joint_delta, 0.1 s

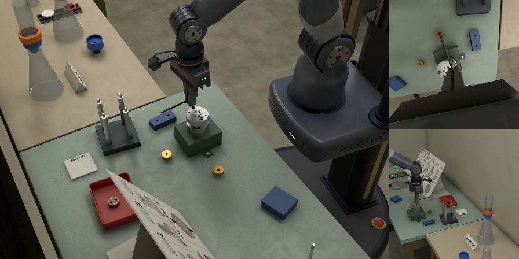R joints 2 21 102 0 58 -15, 427 -13 137, 0 0 -100, 22 -98 0, 3. Torso joints 420. Base. Camera 741 886 1009, -24 -66 -72, -93 36 -2

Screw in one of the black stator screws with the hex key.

R506501499500499779497 B500500500
